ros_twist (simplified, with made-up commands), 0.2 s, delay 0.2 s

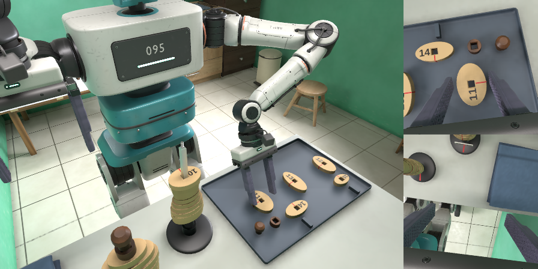R 300 -290 357, 0 0 -100, 0 -100 0, 128. L 400 177 45, 41 -1 -91, -1 -100 0, 65. Base. Camera 750 -251 672, -68 42 -60, 54 84 -2

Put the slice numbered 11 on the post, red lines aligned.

right_twist: {linear: {x: 0.000, y: 0.000, z: 0.000}, angular: {x: 0.00, y: 0.00, z: 0.00}}
right_gripper: {position: 0.128}
left_twist: {linear: {x: 0.002, y: 0.001, z: -0.060}, angular: {x: 0.00, y: 0.01, z: -0.03}}
left_gripper: {position: 0.065}
cmd_vel: {linear: {x: 0.000, y: 0.000}, angular: {z: 0.00}}
